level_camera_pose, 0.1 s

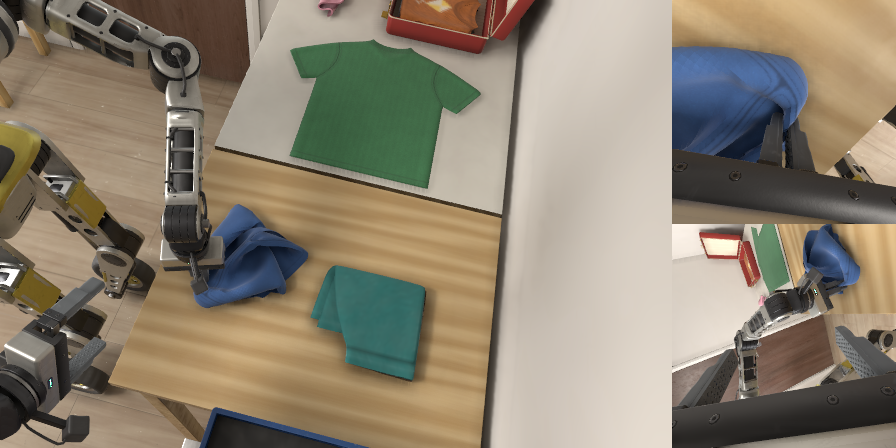R -275 730 257, 36 42 83, -16 91 -39, 110. L -194 1019 455, 1 100 0, -100 1 -8, 5. Base. Camera 1836, 7 86 50, 100 -8 0
R431683314536542583484591461110 L452755364501600500400501492005 B500500500

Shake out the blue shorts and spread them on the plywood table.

L451756364500600500400500492006
